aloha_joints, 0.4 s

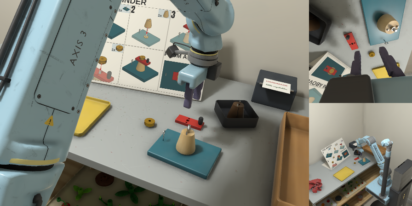R joints -3 33 -17 93 -6 65 62, 587 -83 939, 0 0 -100, -99 15 0, 41. Torso joints 453. Base. Camera -37 -213 1287, 80 30 -52, 40 -92 7
[-0.048, 0.578, -0.304, 1.630, -0.105, 1.136, 1.086, 0.57, 0.453, 0.000, 0.000, 0.000]

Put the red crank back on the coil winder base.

[-0.044, 0.752, -0.260, 1.435, -0.093, 1.151, 1.046, 0.57, 0.453, 0.000, 0.000, 0.000]
